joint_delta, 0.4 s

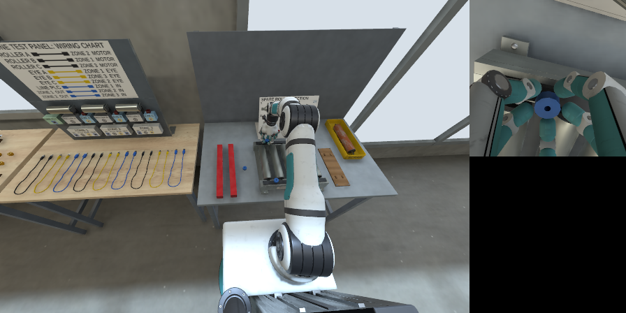R joints 7 59 67 0 54 123, 731 -78 102, 0 0 -100, -64 -77 0, 32, tips 0 -25 146, 23 -7 146, 14 19 147, -14 20 146, -23 -8 146. Torso joints 768. Base. Camera 18 182 886, 60 -3 -80, -6 -100 0

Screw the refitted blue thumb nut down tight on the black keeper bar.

R500500500499500001504t500498500i502499500m501502500r499501501l498500500 B500500500
